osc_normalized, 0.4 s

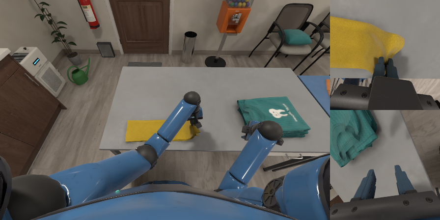R 399 -430 910, 37 -20 -91, -85 31 -42, 44. L 480 -168 870, 0 -20 -98, 1 -98 20, 9. Base. Head 0 56. Camera 101 0 1565, 56 0 -83, 0 -100 0

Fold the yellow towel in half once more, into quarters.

[0.000, 0.000, 0.000, 0.000, 0.000, 0.000, 0.07, -0.003, 0.148, 0.184, -0.119, -0.006, 0.002, 0.90, 0.000, 0.000, 0.000, 0.000, 0.000]
